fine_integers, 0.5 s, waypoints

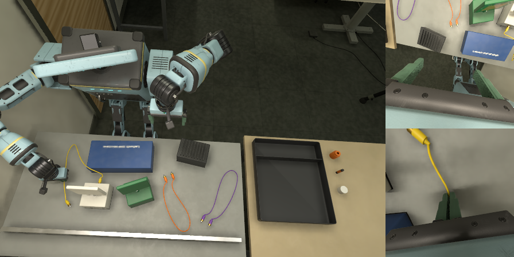R 510 -227 28, 0 1 -100, 16 -99 -1, 3. L 350 306 433, 0 0 -100, 0 -100 0, 110. Base. Camera 765 377 1234, -44 3 -90, -4 100 5
50973,-22735,2849,-31259,-2509,-8,290,35028,30598,43326,31402,21,24,11000,0,0,0

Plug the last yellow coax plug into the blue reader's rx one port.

51753,-21780,1669,-31313,314,136,3590,35090,30616,43353,31421,12,3,11000,-24,-3,3
